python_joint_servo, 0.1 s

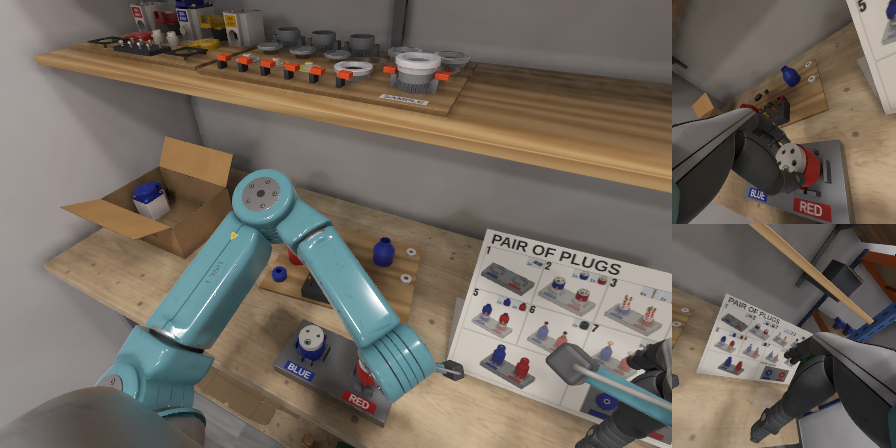R joints 118 21 -51 98 71 -114 66, 491 -75 342, 9 11 -99, 99 6 10, 96, tips 15 -12 123, 21 106 124, 4 106 125. L joints 131 28 -107 124 96 -108 156, 419 177 102, 0 0 -100, -40 -92 0, 42, tips 16 -17 124, 22 -74 125, 3 -75 126. Torso joints 236. Base. Camera 202 -31 668, 42 64 -65, 84 -55 0
right.servo_j([2.059, 0.362, -0.892, 1.716, 1.241, -1.981, 1.151])
right.gripper.move(0.096)
right.move_thumb(0.015, -0.012, 0.123)
right.move_index(0.021, 0.106, 0.124)
right.move_middle(0.004, 0.106, 0.125)
left.servo_j([2.279, 0.483, -1.874, 2.167, 1.675, -1.884, 2.715])
left.gripper.move(0.042)
left.move_thumb(0.016, -0.017, 0.124)
left.move_index(0.022, -0.074, 0.125)
left.move_middle(0.003, -0.075, 0.126)
torso.move(0.236)
base.move(0.000, 0.000, 0.000)

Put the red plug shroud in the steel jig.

right.servo_j([2.055, 0.363, -0.893, 1.719, 1.240, -1.979, 1.152])
left.servo_j([2.298, 0.459, -1.914, 2.155, 1.684, -1.857, 2.698])
left.gripper.move(0.028)
left.move_thumb(0.019, -0.053, 0.113)
left.move_index(0.021, -0.051, 0.119)
left.move_middle(0.004, -0.060, 0.121)
torso.move(0.237)
